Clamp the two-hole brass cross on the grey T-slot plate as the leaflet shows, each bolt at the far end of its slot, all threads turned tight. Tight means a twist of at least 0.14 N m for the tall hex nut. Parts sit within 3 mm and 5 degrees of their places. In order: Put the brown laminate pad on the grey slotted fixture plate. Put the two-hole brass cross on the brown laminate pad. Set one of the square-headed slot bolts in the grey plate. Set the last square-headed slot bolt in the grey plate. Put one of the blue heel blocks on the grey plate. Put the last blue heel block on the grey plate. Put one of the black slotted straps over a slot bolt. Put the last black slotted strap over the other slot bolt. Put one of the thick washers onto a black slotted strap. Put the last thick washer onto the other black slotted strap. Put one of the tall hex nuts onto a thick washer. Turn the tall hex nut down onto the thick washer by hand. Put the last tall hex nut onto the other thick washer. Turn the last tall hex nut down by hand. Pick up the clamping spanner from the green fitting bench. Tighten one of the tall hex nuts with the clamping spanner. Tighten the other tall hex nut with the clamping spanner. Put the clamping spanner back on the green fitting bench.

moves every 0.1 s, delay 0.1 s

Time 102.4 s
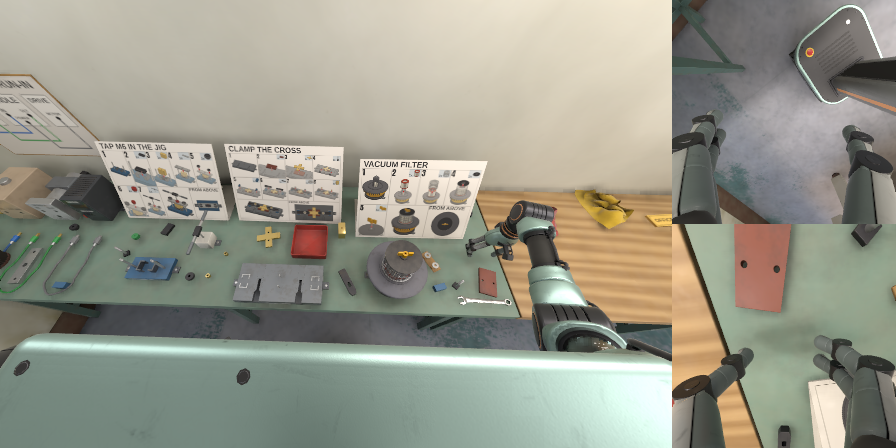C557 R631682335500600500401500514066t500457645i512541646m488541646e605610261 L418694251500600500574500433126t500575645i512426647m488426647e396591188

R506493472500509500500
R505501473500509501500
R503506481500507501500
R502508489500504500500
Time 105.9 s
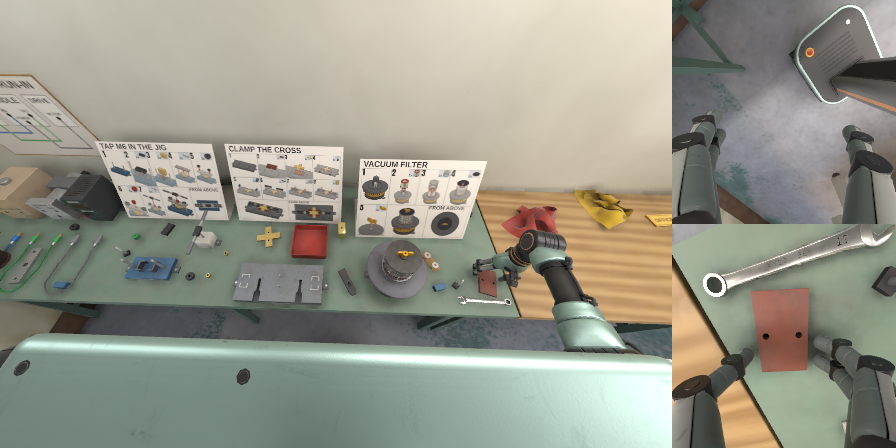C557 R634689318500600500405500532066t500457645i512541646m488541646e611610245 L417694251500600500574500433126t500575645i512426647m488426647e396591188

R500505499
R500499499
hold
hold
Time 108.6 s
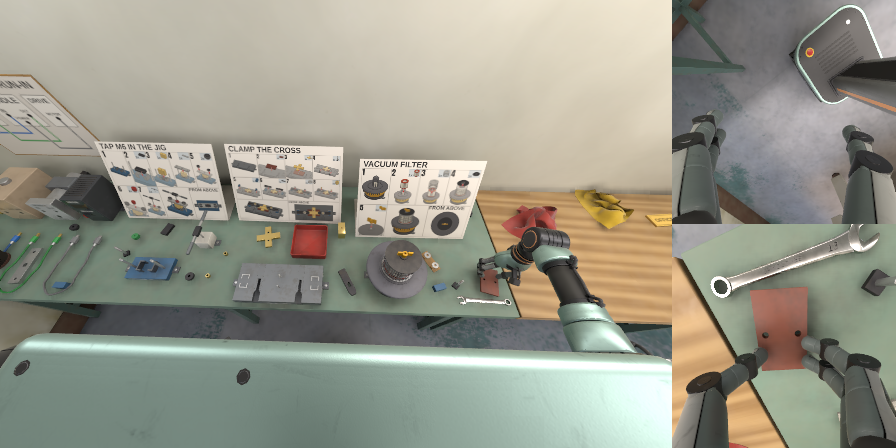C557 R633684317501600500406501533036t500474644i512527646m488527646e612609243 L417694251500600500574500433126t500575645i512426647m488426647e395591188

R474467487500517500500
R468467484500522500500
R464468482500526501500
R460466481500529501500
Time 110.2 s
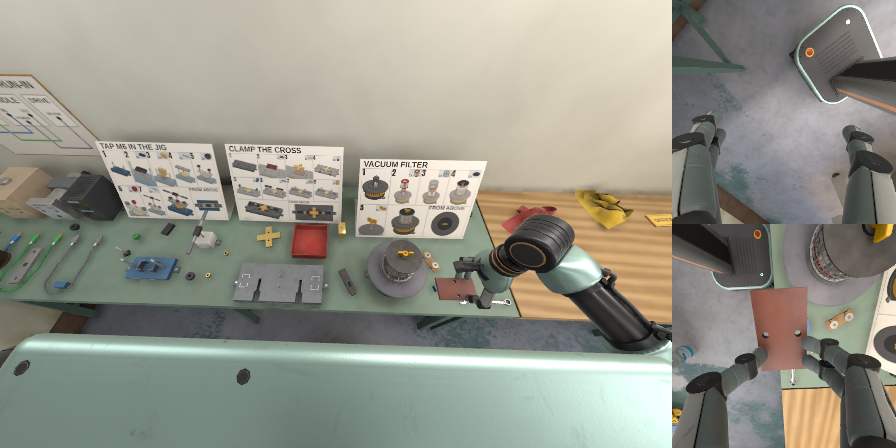C557 R581638293501600500504500600037t500473644i512527646m488527646e625595228 L418694251500600500574500433126t500575645i512426647m488426647e396591189

R500499500
R500499500500500501500
hold
hold
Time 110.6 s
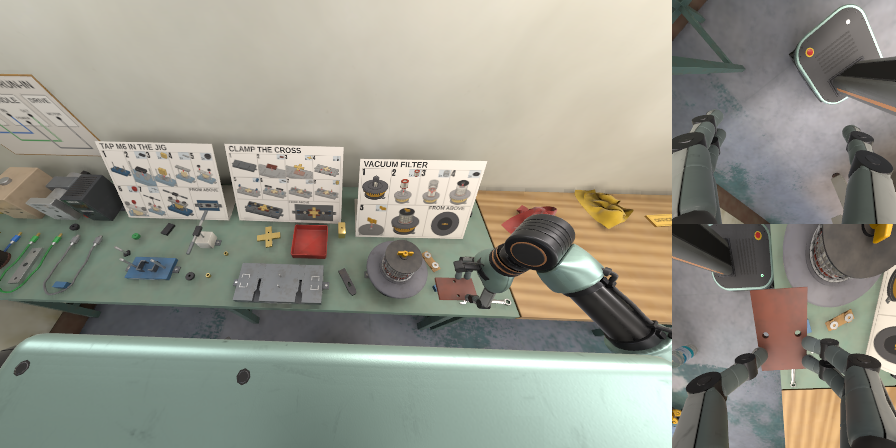C557 R582638293500600500504500600037t500473644i512527646m488527646e625595229 L418694251500600500574500433126t500575645i512426647m488426647e396591189

hold
B500504500
B500512500
B500521500
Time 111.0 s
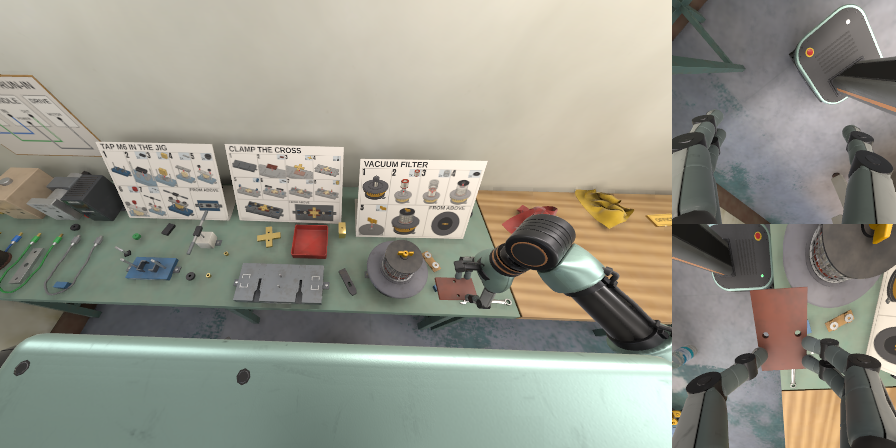C557 R581639293500600500504500600037t500473644i512527646m488527646e625594229 L417693251500600500574500433126t500575645i512426647m488426647e395591189

B499529500
R494497500500500499500 B499536501
B499544501
B499550500
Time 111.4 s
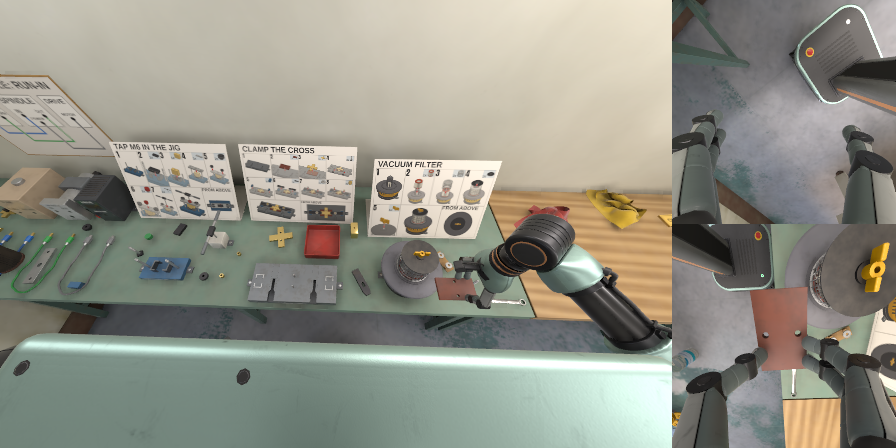C557 R581638293500600500504500600037t500473644i512527646m488527646e627595229 L417694251500600500574500433126t500575645i512426647m488426647e397591189

B499555500
B499560501
B499564501
R497499500 B499567501
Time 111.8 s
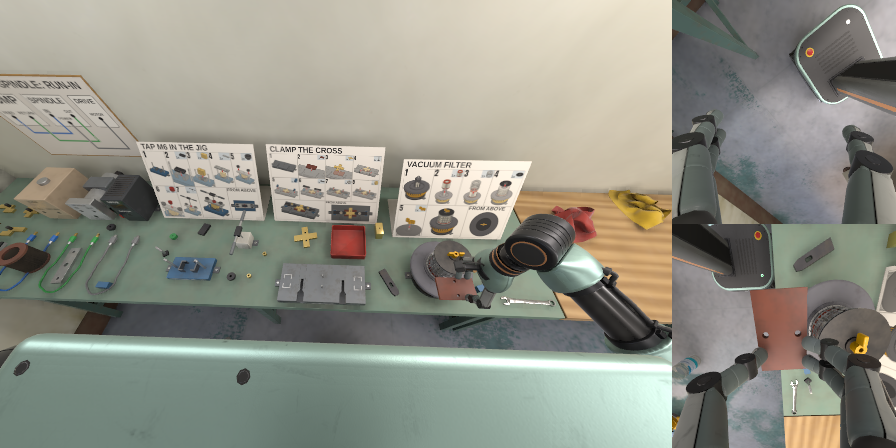C557 R581638293500600500504500600037t500473644i512527646m488527646e628594229 L417693251500600500574500433126t500575645i512426647m488426647e398591189

B499569501
B499570500
B499569500
B498567501
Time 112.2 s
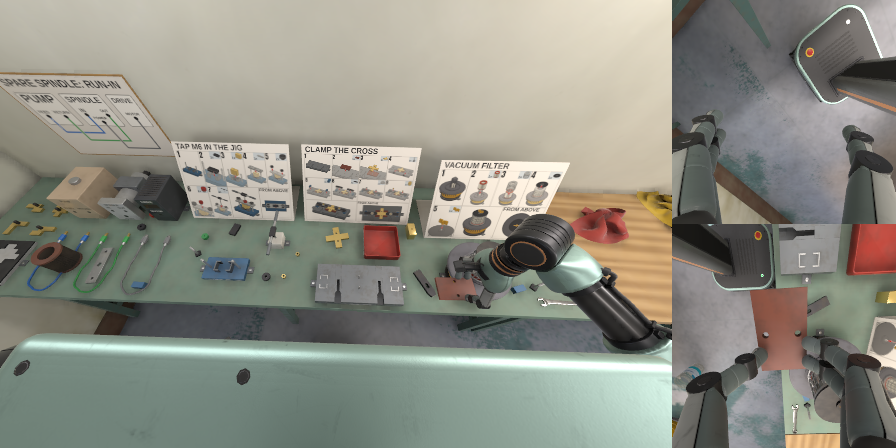C557 R582638293500600500504500600037t500473644i512527646m488527646e629595229 L418694251500600500574500433126t500575645i512426647m488426647e400591188

B498566501
B499562501
B499559501
B499553500
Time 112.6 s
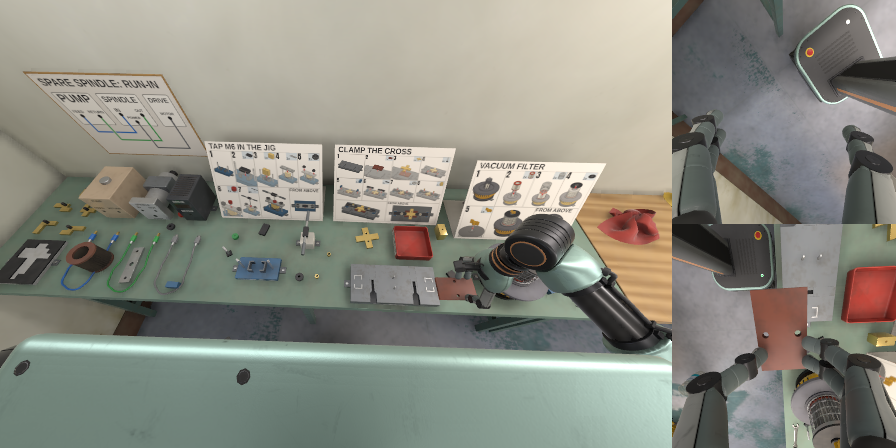C557 R582638293500600500504500600037t500473644i512527646m488527646e628595229 L418694251500600500574500433126t500575645i512426647m488426647e399591189

B499548500
B500539500
B500533501
B499525501
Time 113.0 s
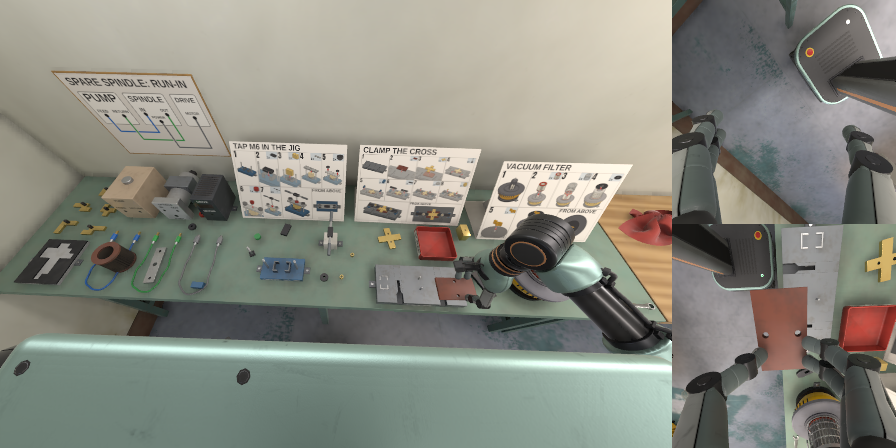C557 R582638293501600500504500600037t500473644i512527646m488527646e628595229 L418694251500600500574500433126t500575645i512426647m488426647e399591189

B499517500
B500508500
hold
hold
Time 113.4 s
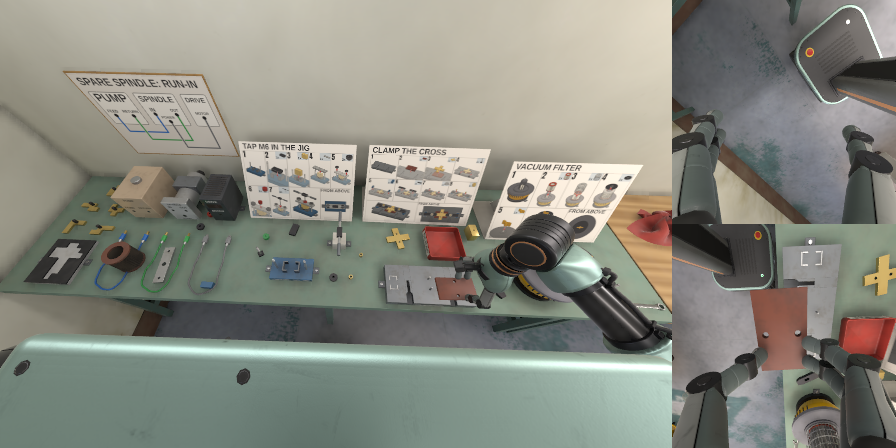C557 R582638293501600500504500600037t500473644i512527646m488527646e626595229 L418694251500600500574500433126t500575645i512426647m488426647e397591189

hold
hold
hold
R498500500
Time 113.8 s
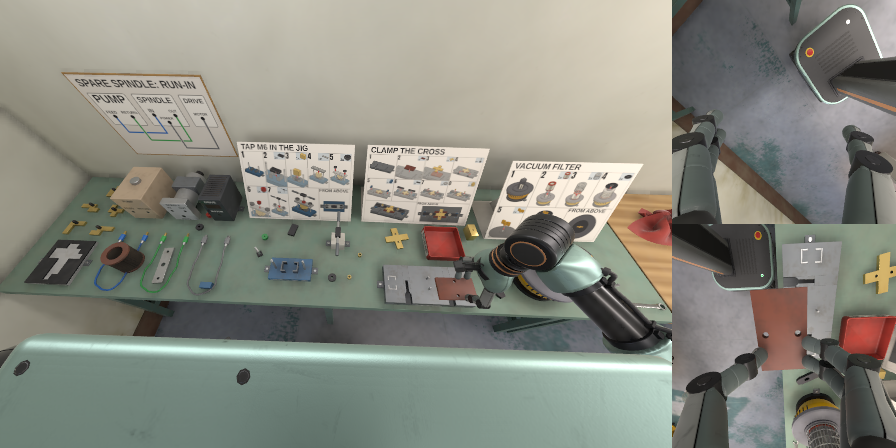C557 R581638293500600500504500600037t500473644i512527646m488527646e624595229 L417694251500600500574500433126t500575645i512426647m488426647e395591189

R500506503
R501515508
R501526514500501500500
R501536519
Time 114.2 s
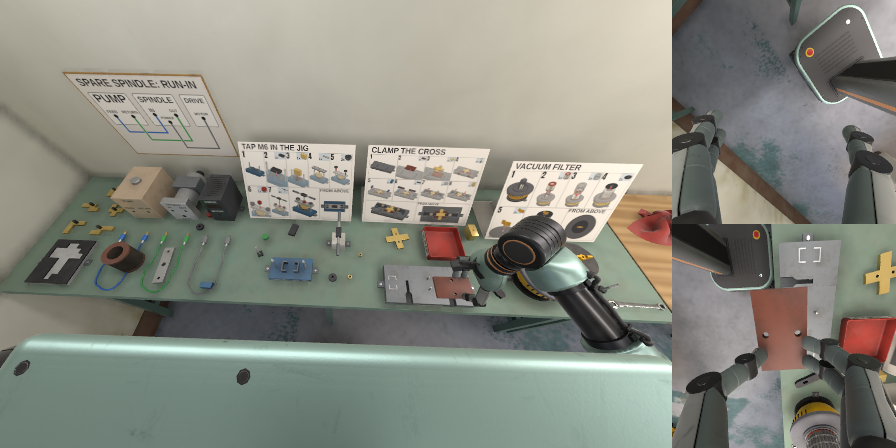C557 R582643296500600500504500600037t500473644i512527646m488527646e619602228 L417694251500600500574500433126t500575645i512426647m488426647e396591189

R500545522
R500549524501501499500
R501543521
R501535517
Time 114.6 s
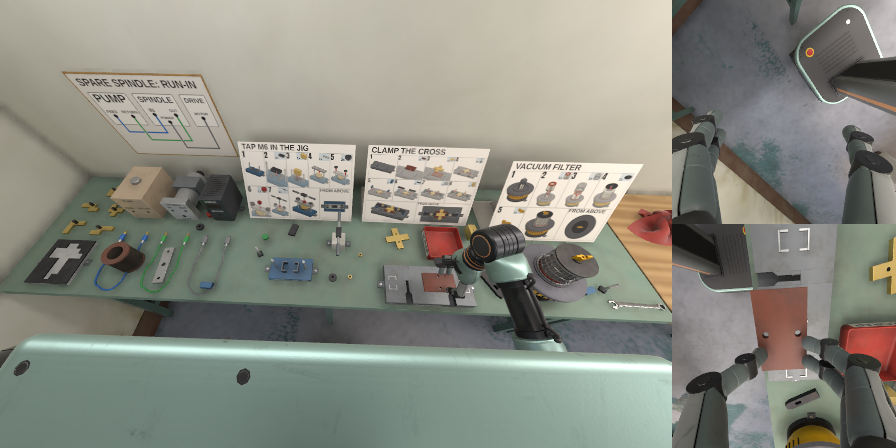C557 R582663305500600499506501600037t500473644i512527646m488527646e597620228 L418694251500600500574500433126t500575645i512426647m488426647e396591189

R501524512
R501516507
R501511502500501500500
R500509500
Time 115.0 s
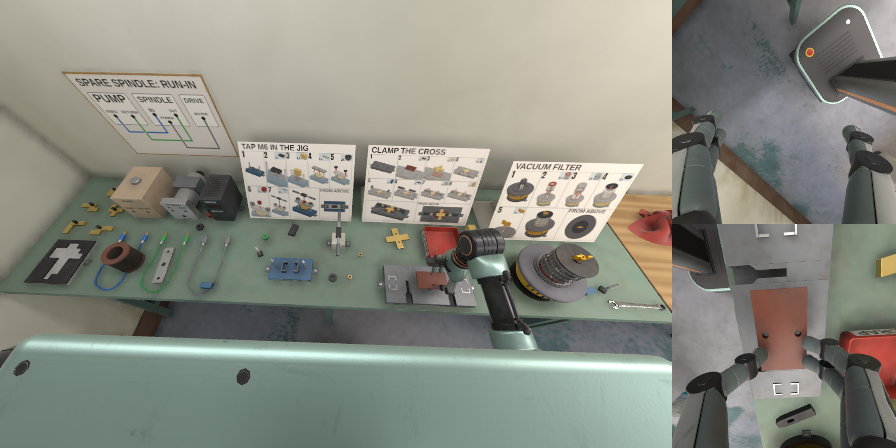C557 R582673310500600500506500600037t500473644i512527646m488527646e588624231 L418694251500600500574500433126t500575645i512426647m488426647e396591188

R500505500
hold
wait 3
R501499500
hold
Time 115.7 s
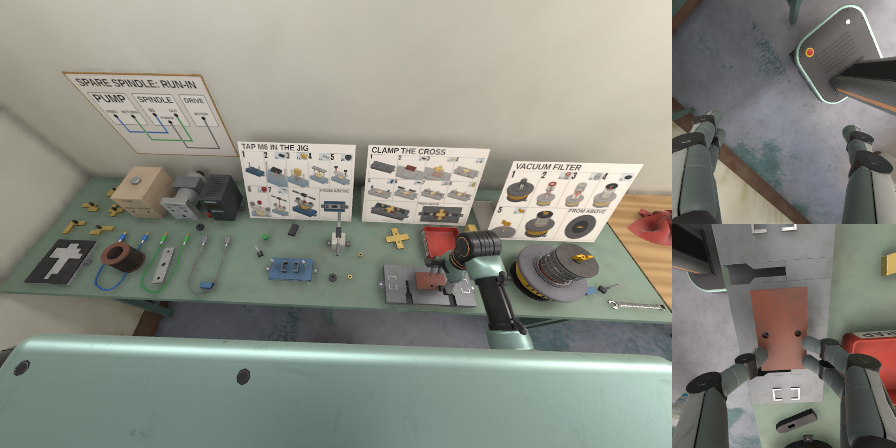C557 R582675310500600500506500600037t500473644i512527646m488527646e587625231 L418694251500600500574500433126t500575645i512426647m488426647e396591189

hold
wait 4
R501500500
R502500499501499500500
hold
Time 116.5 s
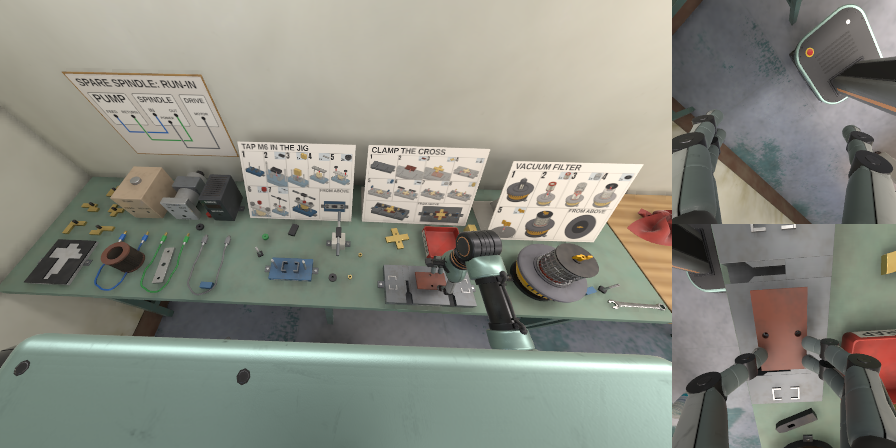C557 R583675310500600500506500600037t500473644i512527646m488527646e587625232 L418694251500600500574500433126t500575645i512426647m488426647e396591189

hold
R500501499
R500503499
R500504499
